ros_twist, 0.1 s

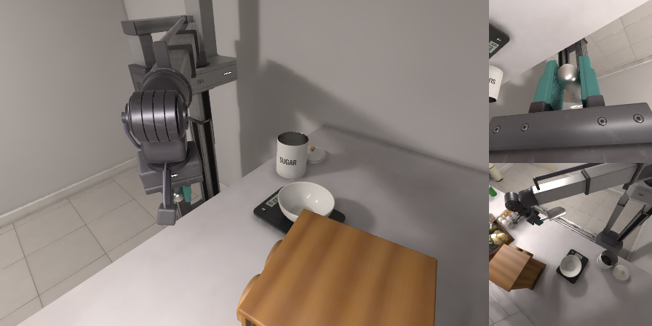R 654 -509 244, -26 13 -96, -46 -89 0, 22. Base. Camera 1008 -687 550, -58 60 -55, 74 68 -4

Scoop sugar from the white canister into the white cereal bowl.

twist: {linear: {x: 0.035, y: 0.125, z: 0.001}, angular: {x: 0.05, y: -0.09, z: 0.17}}
gripper: {position: 0.000}
cmd_vel: {linear: {x: 0.000, y: 0.000}, angular: {z: 0.00}}
